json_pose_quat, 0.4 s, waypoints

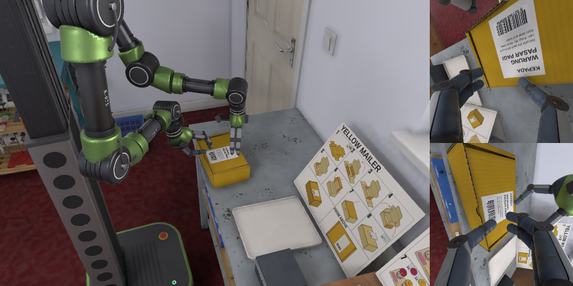R 366 -9 128, 77 1 -64, 64 1 77, 16, tips 0 -17 146, 12 16 147, -12 16 147. L 482 -30 109, -19 -43 -88, 38 80 -47, 58, tips 0 38 146, 12 -38 147, -12 -38 146. Base. Camera 121 -993 977, 21 74 -63, 95 -30 -3
{"right": {"position": [0.366, -0.009, 0.128], "rotation": [0.297, 0.635, 0.645, 0.303], "gripper": 0.016, "thumb": [0.000, -0.017, 0.146], "index": [0.012, 0.016, 0.147], "middle": [-0.012, 0.016, 0.147]}, "left": {"position": [0.482, -0.030, 0.109], "rotation": [0.048, -0.210, -0.947, 0.239], "gripper": 0.058, "thumb": [0.000, 0.038, 0.146], "index": [0.012, -0.038, 0.147], "middle": [-0.012, -0.038, 0.146]}, "base": [0.000, 0.000, 0.000]}

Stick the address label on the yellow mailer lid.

{"right": {"position": [0.367, -0.009, 0.127], "rotation": [0.296, 0.635, 0.645, 0.303], "gripper": 0.041, "thumb": [0.000, -0.033, 0.146], "index": [0.012, 0.032, 0.147], "middle": [-0.012, 0.032, 0.147]}, "left": {"position": [0.480, -0.029, 0.121], "rotation": [0.053, -0.209, -0.945, 0.245], "gripper": 0.080, "thumb": [0.000, 0.059, 0.145]}, "base": [0.000, 0.000, -0.001]}
